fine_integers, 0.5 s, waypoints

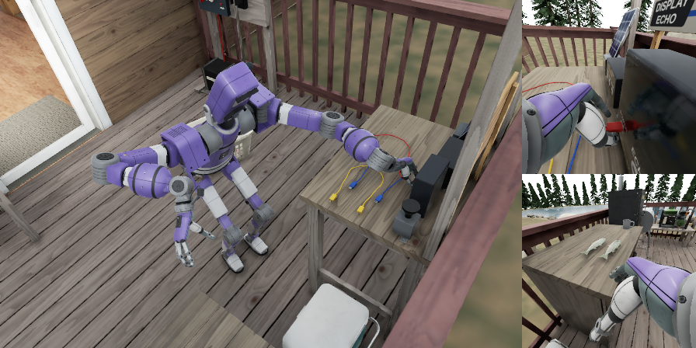R 481 -381 154, 54 20 -82, 34 -94 0, 96, tips 15 -12 123, 21 106 124, 4 106 125, -13 107 122. L 719 447 61, 54 20 -82, 34 -94 0, 20, tips 14 -22 124, 15 -72 125, 6 -43 72, -10 -41 64. Base. Camera 1241 -599 1256, -58 38 -72, 62 78 -10
48121,-38094,15426,-28568,-5066,-9029,9600,1494,-1208,12305,2111,10568,12423,396,10635,12531,-1254,10671,12162,71948,44651,6118,-28555,-5010,-8978,1973,1422,-2243,12415,1505,-7161,12524,649,-4271,7247,-1004,-4095,6446,0,0,0

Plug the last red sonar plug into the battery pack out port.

48091,-38087,15451,-28567,-5065,-9034,9600,1492,-1200,12307,2113,10562,12425,393,10631,12533,-1256,10666,12164,67379,43958,10244,-29480,-2221,-9302,2023,1444,-2262,12418,1458,-7168,12503,649,-4386,7429,-1004,-4022,6580,-2,1,0
